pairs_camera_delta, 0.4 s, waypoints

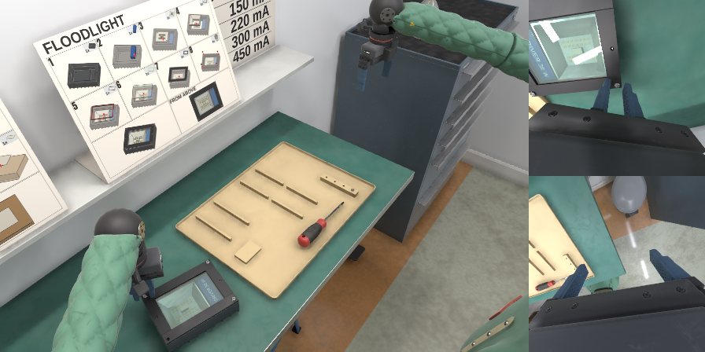R 325 -287 1229, 2 74 68, 75 -46 48, 110. L -265 257 908, 2 74 68, -97 18 -18, 22. Camera 863, -2 -74 -68

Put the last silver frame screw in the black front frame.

R: position x=+0 y=+0 z=+0 | L: position x=+90 y=-61 z=+30 rotation rx=-0.5 ry=-18.4 rz=-17.0 grip=+3
